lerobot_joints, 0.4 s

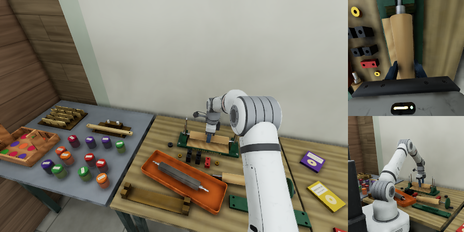R joints -26 51 76 0 53 104, 644 287 63, -1 0 -100, 98 21 -1, 41. Torso joints 481. Camera 1 188 728, 69 34 -63, 44 -90 0
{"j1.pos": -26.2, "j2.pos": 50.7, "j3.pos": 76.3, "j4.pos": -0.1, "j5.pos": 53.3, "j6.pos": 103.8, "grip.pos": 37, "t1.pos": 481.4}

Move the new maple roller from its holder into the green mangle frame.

{"j1.pos": -26.2, "j2.pos": 50.7, "j3.pos": 76.3, "j4.pos": -0.1, "j5.pos": 53.3, "j6.pos": 103.8, "grip.pos": 64, "t1.pos": 481.5}
